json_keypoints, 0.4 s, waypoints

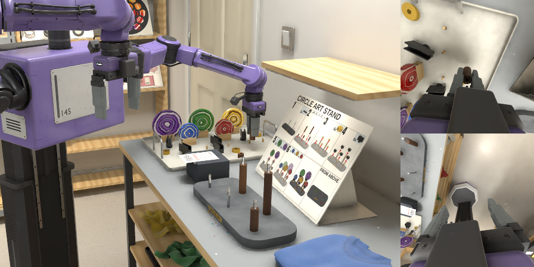R 404 -129 359, 0 0 -100, 0 -100 0, 94. L 279 678 77, 1 0 -100, 86 -51 0, 21. Base. Camera 1250 -943 665, -57 76 -30, 80 60 0
{"right": {"points": [404.3, -128.5, 478.8, 404.2, -71.7, 358.7, 404.2, -185.7, 358.8]}, "left": {"points": [278.1, 677.7, 197.0, 296.5, 667.3, 77.1, 261.3, 688.4, 76.9]}, "base": [0.0, 0.0, 0.000]}

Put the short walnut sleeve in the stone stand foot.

{"right": {"points": [403.9, -129.5, 478.9, 403.9, -72.5, 358.9, 403.9, -186.5, 358.9]}, "left": {"points": [261.9, 577.7, 265.4, 276.2, 569.1, 145.4, 247.8, 586.2, 145.4]}}
